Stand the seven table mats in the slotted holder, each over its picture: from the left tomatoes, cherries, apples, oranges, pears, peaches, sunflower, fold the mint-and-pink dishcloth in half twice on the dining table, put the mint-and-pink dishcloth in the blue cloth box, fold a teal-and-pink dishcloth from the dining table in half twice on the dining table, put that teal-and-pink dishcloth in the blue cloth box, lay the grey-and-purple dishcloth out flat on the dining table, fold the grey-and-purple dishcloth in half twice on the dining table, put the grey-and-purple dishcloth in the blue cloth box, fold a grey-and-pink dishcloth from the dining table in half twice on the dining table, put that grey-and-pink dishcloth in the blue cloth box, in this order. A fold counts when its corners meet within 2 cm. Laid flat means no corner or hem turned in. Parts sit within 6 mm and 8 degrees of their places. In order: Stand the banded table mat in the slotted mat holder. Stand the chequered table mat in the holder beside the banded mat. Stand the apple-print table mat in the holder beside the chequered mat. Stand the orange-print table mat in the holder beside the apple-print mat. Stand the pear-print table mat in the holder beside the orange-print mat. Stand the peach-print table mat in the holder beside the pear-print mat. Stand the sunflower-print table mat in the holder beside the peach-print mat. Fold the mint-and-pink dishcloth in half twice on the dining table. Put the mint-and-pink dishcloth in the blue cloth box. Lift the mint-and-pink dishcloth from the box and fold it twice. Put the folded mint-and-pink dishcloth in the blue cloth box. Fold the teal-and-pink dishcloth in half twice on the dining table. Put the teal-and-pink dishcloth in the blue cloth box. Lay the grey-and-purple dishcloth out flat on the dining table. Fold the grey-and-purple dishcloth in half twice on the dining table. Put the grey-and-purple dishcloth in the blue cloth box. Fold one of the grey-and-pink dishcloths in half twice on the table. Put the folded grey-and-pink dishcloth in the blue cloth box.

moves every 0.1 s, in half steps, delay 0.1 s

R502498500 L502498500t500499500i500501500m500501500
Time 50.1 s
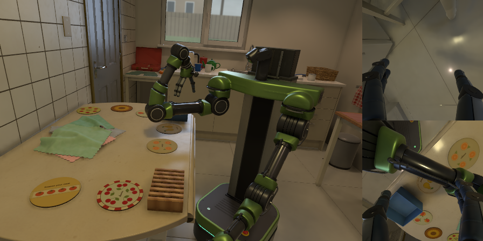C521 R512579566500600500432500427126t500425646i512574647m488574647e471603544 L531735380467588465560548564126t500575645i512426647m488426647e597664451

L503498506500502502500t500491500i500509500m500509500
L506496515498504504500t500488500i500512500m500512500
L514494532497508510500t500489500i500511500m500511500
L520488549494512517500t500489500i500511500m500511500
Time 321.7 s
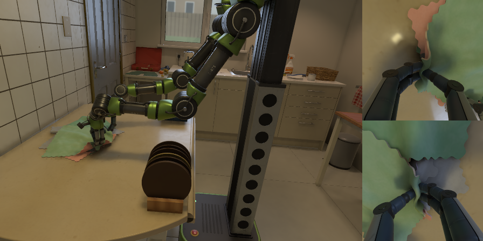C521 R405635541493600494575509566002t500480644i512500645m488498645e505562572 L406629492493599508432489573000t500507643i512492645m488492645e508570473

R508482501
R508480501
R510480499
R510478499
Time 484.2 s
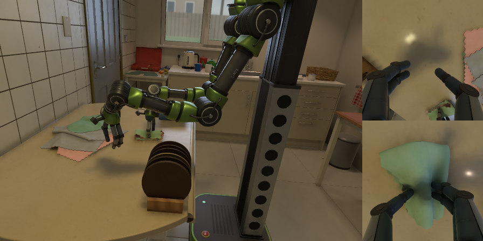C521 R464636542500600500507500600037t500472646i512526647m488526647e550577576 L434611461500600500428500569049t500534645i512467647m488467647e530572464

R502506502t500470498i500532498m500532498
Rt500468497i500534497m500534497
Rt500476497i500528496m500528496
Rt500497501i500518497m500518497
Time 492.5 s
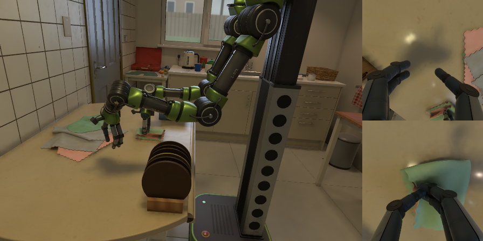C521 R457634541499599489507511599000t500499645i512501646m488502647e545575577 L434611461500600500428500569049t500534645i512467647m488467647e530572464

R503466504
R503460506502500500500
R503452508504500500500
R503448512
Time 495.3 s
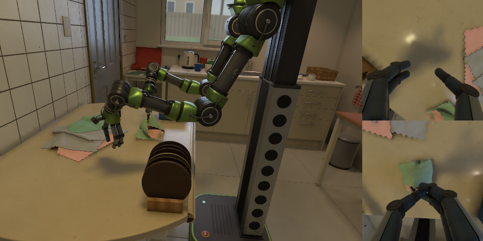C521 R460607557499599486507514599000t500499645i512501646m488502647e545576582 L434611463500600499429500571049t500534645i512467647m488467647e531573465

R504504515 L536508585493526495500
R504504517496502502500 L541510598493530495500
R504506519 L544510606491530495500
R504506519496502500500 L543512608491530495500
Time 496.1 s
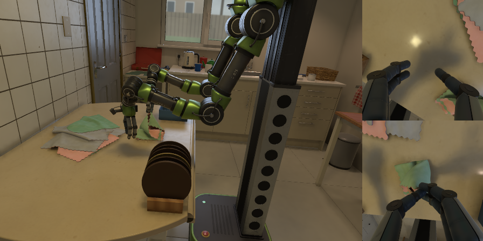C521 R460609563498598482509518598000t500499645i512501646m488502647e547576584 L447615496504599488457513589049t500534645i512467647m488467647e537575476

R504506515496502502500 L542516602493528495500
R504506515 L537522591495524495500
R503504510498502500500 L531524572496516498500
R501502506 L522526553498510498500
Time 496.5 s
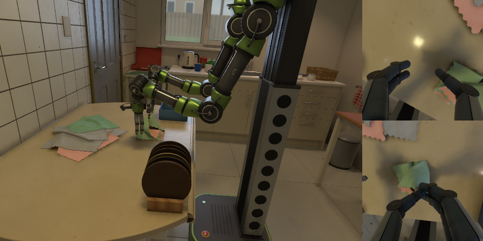C521 R460610565498598480510521597000t500499645i512501646m488502647e548576585 L454618513504598482472518594049t500534645i512467647m488467647e538575481

R502500502 L517526538500506500500
L514528532500504500500
L514530530
L513532528
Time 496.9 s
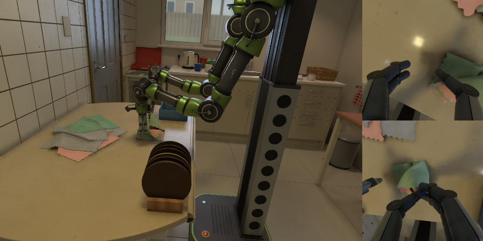C521 R460611566498598479510521597000t500499645i512501646m488502647e548576585 L457623520504598481476519595049t500534645i512467647m488467647e539575483

L511536526
L509534523
L508532517
L507526511
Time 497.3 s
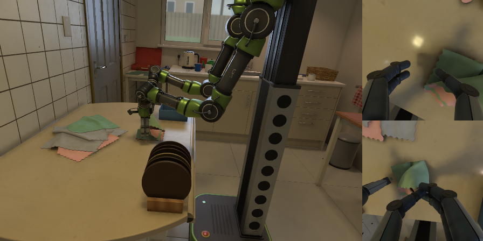C521 R460611566498598480510521597000t500499645i512501646m488502647e548576585 L458629524504598481476519595049t500534645i512467647m488467647e540575484

L503524504
L502520500
L502518500
L502516500
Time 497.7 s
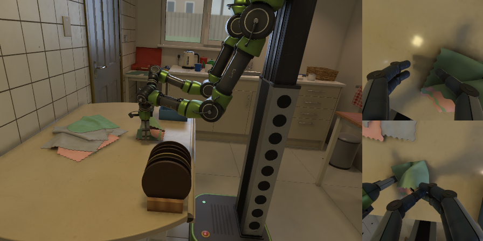C521 R460611566498598480510521597000t500499645i512501646m488502647e548576585 L459634525504598481476519595049t500534645i512467647m488467647e540576484

L502512500
L502510498
hold
hold
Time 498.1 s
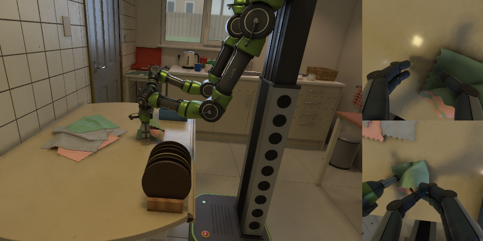C521 R460611566498598480510521597000t500499645i512501646m488502647e548576585 L459636525504598481476519595049t500534645i512467647m488467647e540576484

hold
R502500500
R502502504498500500500 L502500500
R503508508
R503512512496500502500 L502500498t500501500
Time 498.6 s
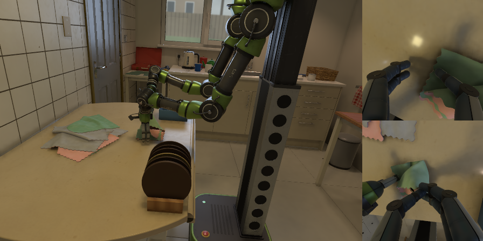C521 R460611567498598479510521597000t500499645i512501646m488502647e548576585 L459636525504598482476519595049t500534645i512467647m488467647e540576484

R504516517496502502500
R504518521496502502500
R504520521496502502500 L500500498
R501520522496500502500
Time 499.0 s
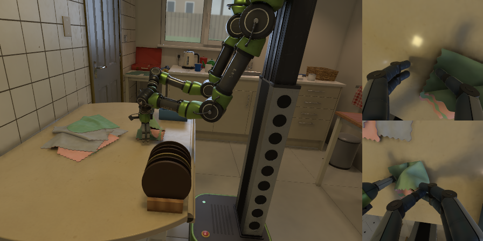C521 R461614570497597476511524597000t500499645i512501646m488502647e549577586 L459636525504598482476519595050t500534645i512467647m488467647e540576484

R504522521496502500500 L500500498
R502522520496502500500 L502500496
R504522519496502500500 L501500490
R502522516496500502500 L502500486
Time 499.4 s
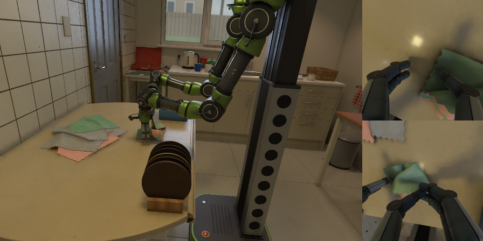C521 R461619574497596474512527596000t500499644i512501646m488500647e549577587 L459636525504598482476519595050t500535645i512467647m488467647e540576484

R502522514496500502500 L500500480
R503522512496500502500m500482490 L501500478
R503520512496502502500 L501500476t500499500
R503522510496502502500 L501500478
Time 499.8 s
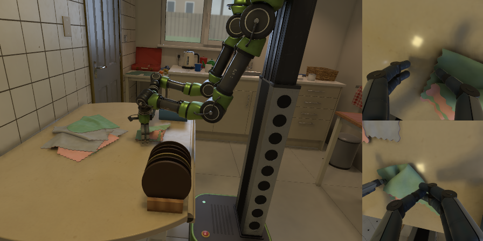C521 R461623576496596471512529595000t500499644i512501646m488500647e549577588 L459636521504598482476519595050t500535645i512467647m488467647e541576483

R503522510496502502500t500496501i500503501m500504500 L501500478
R503522510496502500500 L501500478
R503522510496500500500 L501500476
R503522508496500500500t500501499i500499499m500499499 L501500476
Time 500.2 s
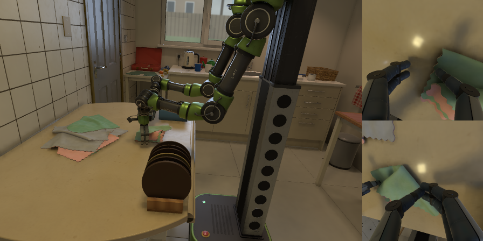C521 R461627578496595468513532594000t500496645i512504647m488504647e549577589 L458636518504598482476519595050t500534645i512467647m488467647e542576481

R501522508496500502500t500503499i500497499m500497499 L499500476
R501520506496502502500t500501499i500499499m500498499 L499500478
R501516506496502502500t500499500m500500499 L499500476
R503514504i500501500 L501500476
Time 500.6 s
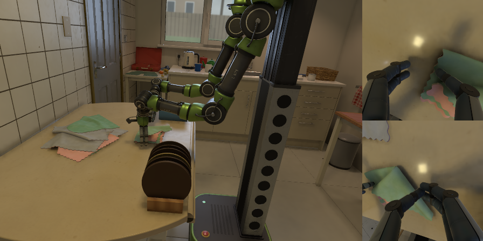C521 R461630579495594466513534593000t500496645i512503646m488503646e549576590 L458636514504598482476519595050t500534645i512467647m488467647e542577480

R503514504t500501500i500499500m500499500 L501500476
R502514504498502500500m500498500 L501500478
R502514504t500502499 L501500478t500499500
R502512504496502502500t500500499i500499500m500499500 L501500478
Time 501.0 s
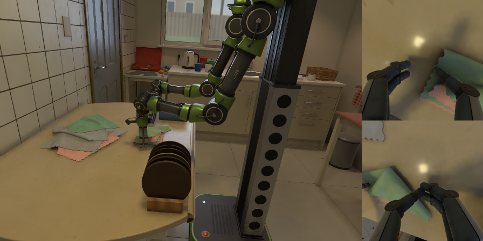C521 R461633580495593465514536592000t500496645i512504646m488503647e548576590 L458636510504598482476519595050t500534645i512467647m488467647e543577479

R502512502t500499500i500500499m500500499 L501500478
R502510502t500501500 L500500480
R502508502i500499500m500499499 L500500484
Rt500502499i500499500
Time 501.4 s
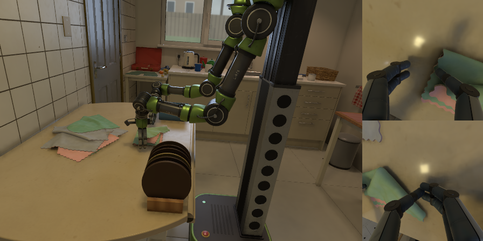C521 R461635581494593463514537592000t500496645i512504646m488504646e548576591 L458636507504598482476519595050t500534645i512467647m488467647e543577478

R502502500
Rt500501500
Rt500501500
hold
Ri500499500
Rt500500499m500499500
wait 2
Rt500501499i500499499m500499499
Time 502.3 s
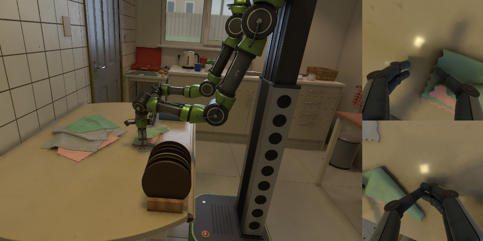C521 R461635581494593463514537592000t500495644i512503646m488503646e548576591 L458636507504598482476519595050t500534645i512467647m488467647e543577478

L502498498t500495501i500505500m500504500
R502494498500502500500t500495501i500506500m500505500 L502496498t500497499i500503499m500503499
R504488497502504498500t500483502i500517501m500517501 L502494498t500490498i500509498m500508499
R507476493508508499500t500476501i500523501m500523501 L502488498t500497499i500502499m500502499
R511466489512512497500t500480500i500520500m500520500 L502480498t500490498i500507499m500507499
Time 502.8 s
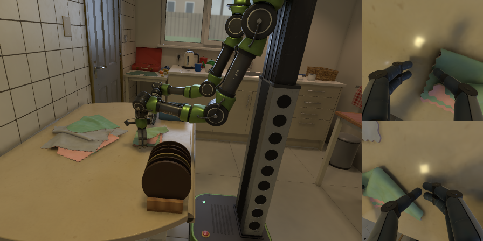C521 R461634581494593465516536592018t500481646i512516647m488516647e550577590 L458635506504598482476519595036t500527644i512474646m488472646e543577478

R516458486517518496500i500512500m500512500 L504472498t500502501i500498501m500500501
R521456480519524494500t500496500 L506468499502496500500m500499501
R525466475519532494500 L516464498506492503500
R528476469515536494500 L525462497510486503500
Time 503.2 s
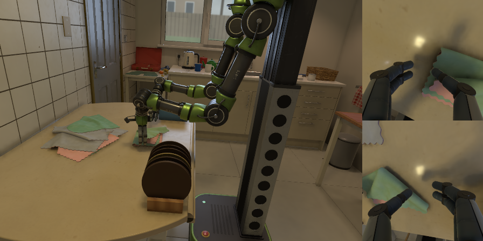C521 R464627578493597476529525592040t500471645i512528647m488528647e557579586 L458630506504598483474518595038t500528645i512473647m488473647e545578478

R532490466511540493500 L535462494511480505500
R534496466509542495500 L541464493513476506500
R534502466509542495500 L543464493515474506500
R534502466509542495500 L543464495515476506500
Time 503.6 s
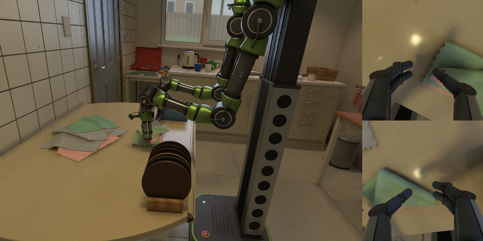C521 R470626572492599485554517582040t500471645i512528647m488528647e569581583 L466623506502600492460508591039t500529645i512472647m488472647e553580475

R534502466507542495500 L539468495513478506500
R534502466507542495500 L535472496511480505500
R534504466507540495500 L527480497510484503500
R532504466509540495500 L518486498506490503500
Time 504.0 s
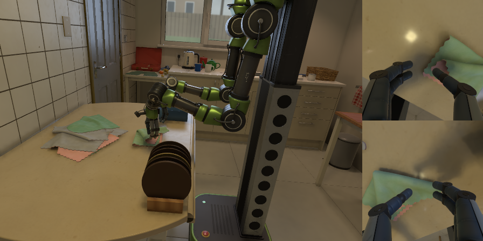C521 R475627567492599490571512569040t500471645i512528647m488528647e578581582 L471619505500600499451501587039t500529645i512472647m488472647e562581473

R528510469506536497500 L510492499504494500500
R523514475506530499500
R518520484504520498500
R513522490
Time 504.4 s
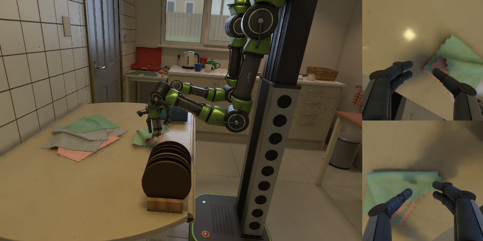C521 R479629562493600496583508555040t500471645i512528647m488528647e584581582 L472618505500600500448500586039t500529645i512472647m488472647e564581473

R509524495
R506524499500502500500
R506524501
R506524501
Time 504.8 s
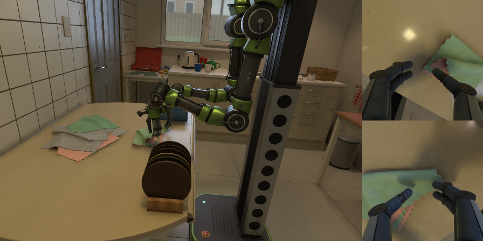C521 R480634562494600496584508553040t500471645i512528647m488528647e585581582 L472618505500600500448500586039t500529645i512472647m488472647e563581473

R504520498
R504516498
R502510498
R502506500
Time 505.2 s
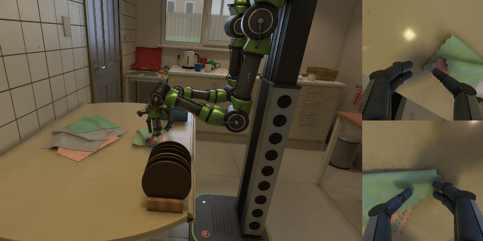C521 R481637562493600496585508553040t500471645i512528647m488528647e585581583 L472618505500600500448500586039t500529645i512472647m488472647e563581473

R502504500
hold
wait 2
R507502505t500505500i500495500m500495500
R513502508
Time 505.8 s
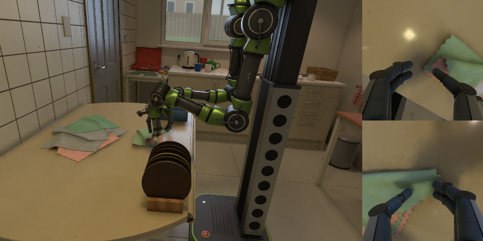C521 R481637562493600496584508553040t500471645i512528647m488528647e585581583 L472618505500600500448500586039t500529645i512472647m488472647e563581473

R517502510t500505500i500495500m500495500
R515502508498500502500t500505500i500496500m500495500
R513502508t500505500i500496500m500495500
R511502507t500505500i500496500m500495500
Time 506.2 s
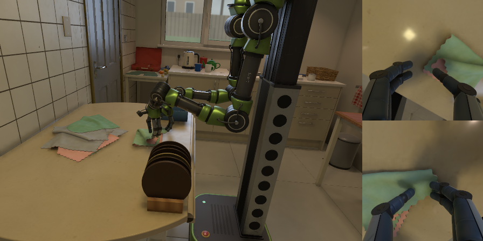C521 R483638563493600496584508553026t500477645i512521646m488520646e588580583 L472618505500600500448500586039t500529645i512472647m488472647e563581473

R511500505t500505500i500496500m500496500
R509500505t500505500i500497501m500496500
R506500503502500500500t500505500i500497501m500496501
Rt500505500i500497501m500496501
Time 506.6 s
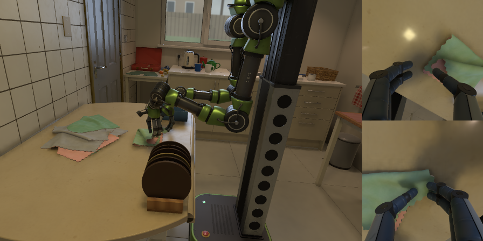C521 R484638564493600495584509553015t500482645i512515646m488514646e590580583 L472618505500600500448500586039t500529645i512472647m488472647e563581473

R502500500t500505500i500496500m500496500
Rt500505500i500495500m500495500
Rt500505500i500495500m500495500
Rt500506500i500495500m500495500
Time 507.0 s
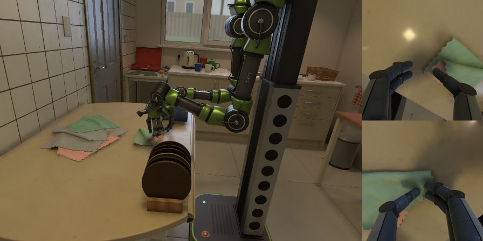C521 R485638564493600496584508553006t500488646i512511646m488510647e590580583 L472618505500600500448500586039t500529645i512472647m488472647e563581473

Rt500506500i500495500m500495500
Rt500506500i500495500m500494500
Rt500507499i500495500m500494500
Rt500502499i500494500
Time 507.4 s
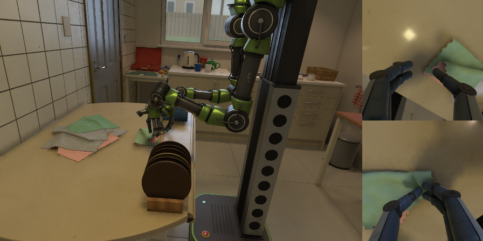C521 R484638564492600496584509553000t500492647i512506647m488505648e590580583 L472618505500600500448500586039t500529645i512472647m488472647e563581473

Rt500505498i500497499m500496498
Rt500514493i500490495m500489494
R502500500t500523488i500485491m500484491
R502496500t500527484i500481489m500480489
R502488500t500526485
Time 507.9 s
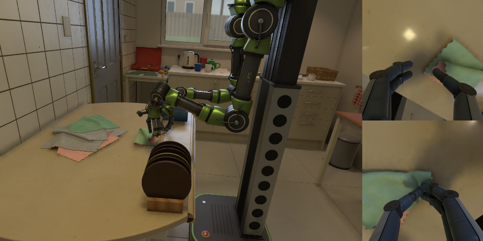C521 R485638564493600496584508553000t500495645i512504646m488499645e590580583 L472618505500600500448500586039t500529645i512472647m488472647e563581473

R502480500i500482491m500485492
R500474500
R498472500
R492468501500498498500
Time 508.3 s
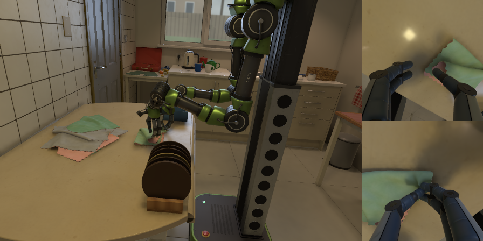C521 R485634564493600496584508553000t500496645i512504646m488499645e590580583 L472618505500600500448500586039t500529645i512472647m488472647e563581473

R484466502502496496500t500522487
R475464505503494494500
R471464505505494493500
R469464506505492493500
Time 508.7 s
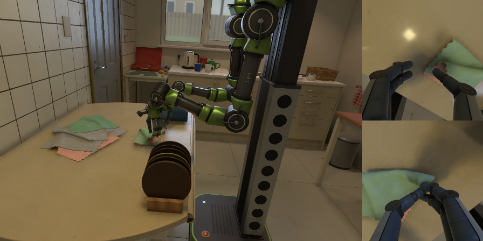C521 R481628565496600497583505556000t500496645i512504646m488499645e584581582 L472618505500600500448500586039t500529645i512472647m488472647e563581473

R469468506505492493500
R475476505505494495500
R484482502502496496500
R492490501
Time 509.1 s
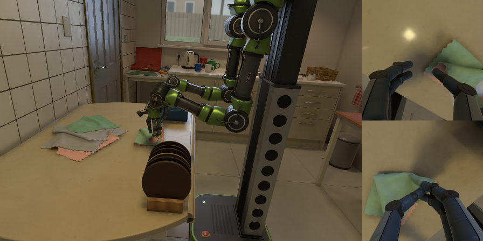C521 R476624566499600500581501559000t500496645i512504646m488499645e576581582 L472618505500600500448500586039t500529645i512472647m488472647e564581473

hold
hold
R502498500
hold
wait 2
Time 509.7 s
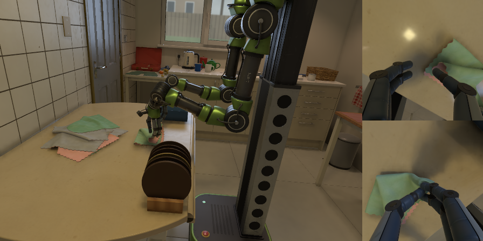C521 R476623566500600500581500559000t500496645i512504646m488499645e575581582 L472618505500600500448500586039t500529645i512472647m488472647e564581473

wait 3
R498496498
R493492495
R483484492500498500500
R473478489500496500500
R464470483500494500500
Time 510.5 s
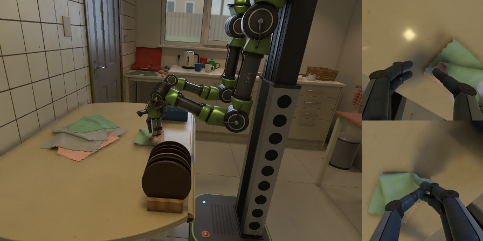C521 R473621565500600500580500560000t500496645i512504646m488499645e572581581 L472618505500600500448500586039t500529645i512472647m488472647e564581473

R458466481500494500500
R456464481500494500500
R454464480500494500500
R454464480500492500500
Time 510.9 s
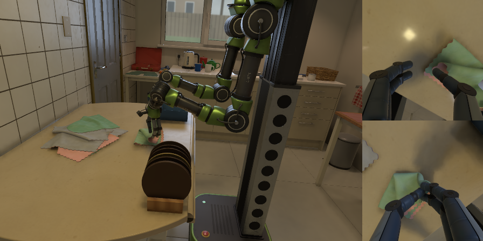C521 R464615561500600500578500563000t500496645i512504646m488499645e563580580 L472618505500600500448500586039t500529645i512472647m488472647e564581473

R454462480500492500500
R454462480
R454462480500494502500
R454464480500494502500
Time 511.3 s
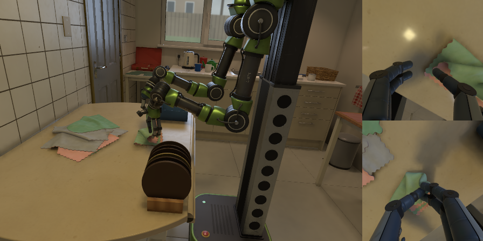C521 R457609559500600500575500566000t500496645i512504646m488499645e553578579 L472618505500600500448500586039t500529645i512472647m488472647e564581473

R456464481500492502500
R458466481500494500500
R464470483500494500500
R473476487
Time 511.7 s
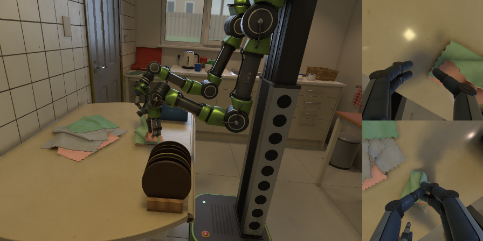C521 R449604555500600500573500569000t500496645i512504646m488499645e544575577 L472618505500600500448500586039t500529645i512472647m488472647e564581473

R483484492
hold
R498496500
hold
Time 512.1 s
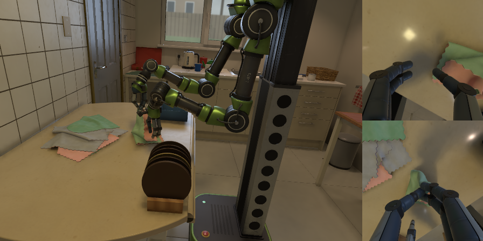C521 R447602554500600500572500569000t500496645i512504646m488499645e541574577 L472618505500600500448500586039t500529645i512472647m488472647e564581473

hold
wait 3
L502500504500498500500
L503504512500496500500
L505510527498492500500
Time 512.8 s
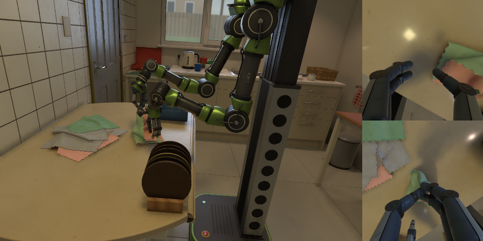C521 R447602554500600500572500569000t500496645i512504646m488499645e541574577 L472619506500600500447500585039t500529645i512472647m488472647e564581473

R502498500 L505514539498488500500
L508520551498484500500
L507522559500482500500
L508524563500480500500
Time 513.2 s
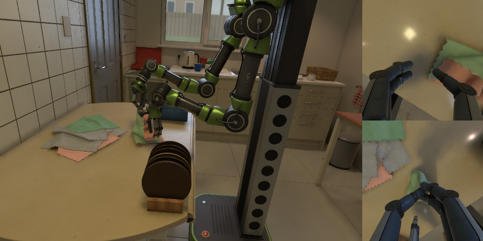C521 R447602554500600500572500569000t500496645i512504646m488499645e541574577 L472621512501600499442501581039t500529645i512472647m488472647e564581473

L506524563500480502500
L505526555500482502500
L504526547500486500500
L504524533
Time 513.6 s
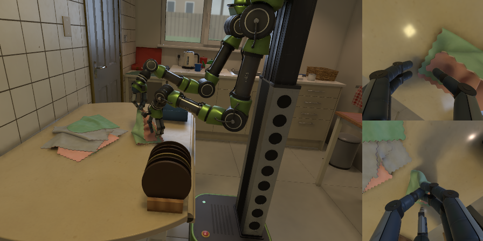C521 R447602554500600500572500569000t500496645i512504646m488499645e541574577 L473626523500600499433501574039t500529645i512472647m488472647e563581475

L501522522500494500500
L500520514
L499520512
L499520510
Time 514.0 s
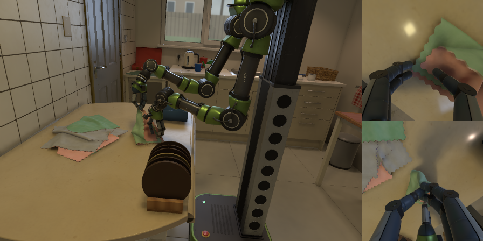C521 R447602554500600500572500569000t500496645i512504646m488499645e541574577 L473630526501600499430502572039t500529645i512472647m488472647e562581475

L499520508
L499520508
L499520508
L499516506
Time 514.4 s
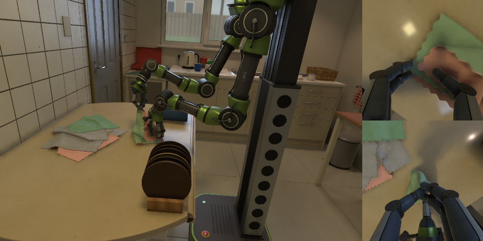C521 R447602554500600500572500569000t500496645i512504646m488499645e541574577 L473634528501600499430502572039t500529645i512472647m488472647e561581476

L500512504
L502508502
L502506500
L502504500
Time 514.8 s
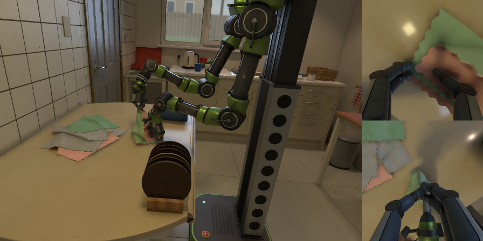C521 R447602554500600500572500569000t500496645i512504646m488499645e541574577 L472636529501600499430501572039t500529645i512472647m488472647e561581476

L502504500
hold
hold
hold
